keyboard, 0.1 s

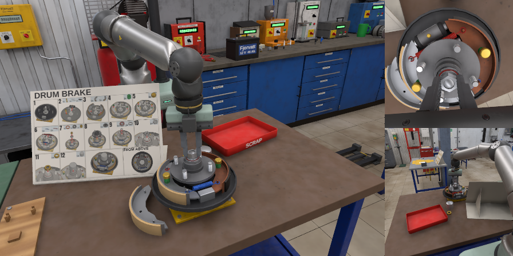R -20 343 555, 0 100 0, 100 0 -3, 23. Camera 487, -3 44 90, 100 6 0

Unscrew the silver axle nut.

> z13
